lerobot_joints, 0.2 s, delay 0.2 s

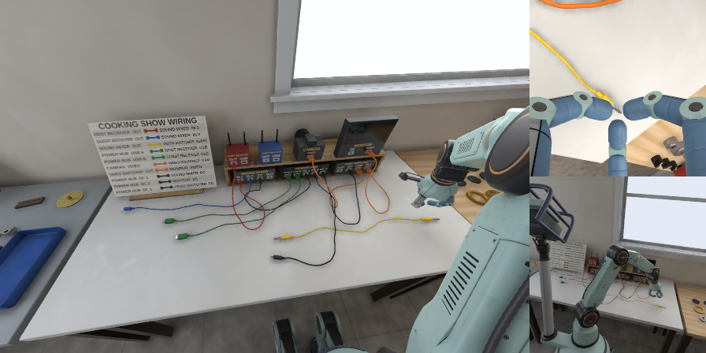R joints 45 22 97 -4 37 34, 363 -428 77, 7 -32 -95, 26 -91 32, 13, tips 0 -14 132, 12 7 132, -13 7 133. Torso joints 164. Base. Head -8 45. Camera 61 199 596, 70 -10 -71, -14 -99 0
{"j1.pos": 44.7, "j2.pos": 22.0, "j3.pos": 97.3, "j4.pos": -4.4, "j5.pos": 36.9, "j6.pos": 34.3, "grip.pos": 9, "thumb_x.pos": 0.0, "thumb_y.pos": -14.3, "thumb_z.pos": 132.4, "index_x.pos": 12.4, "index_y.pos": 7.2, "index_z.pos": 132.5, "middle_x.pos": -12.7, "middle_y.pos": 7.1, "middle_z.pos": 132.8, "t1.pos": 163.7, "forward.pos": 0.0, "left.pos": 0.0, "turn_left.pos": 0.0, "pan.pos": -8.0, "tilt.pos": 45.1}

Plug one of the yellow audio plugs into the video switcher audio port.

{"j1.pos": 45.3, "j2.pos": 25.0, "j3.pos": 101.0, "j4.pos": -15.8, "j5.pos": 30.9, "j6.pos": 58.1, "grip.pos": 9, "thumb_x.pos": 0.0, "thumb_y.pos": -14.2, "thumb_z.pos": 132.3, "index_x.pos": 12.7, "index_y.pos": 7.5, "index_z.pos": 132.8, "middle_x.pos": -12.5, "middle_y.pos": 7.4, "middle_z.pos": 132.9, "t1.pos": 163.7, "forward.pos": 0.0, "left.pos": 0.0, "turn_left.pos": 0.0, "pan.pos": -8.0, "tilt.pos": 45.1}
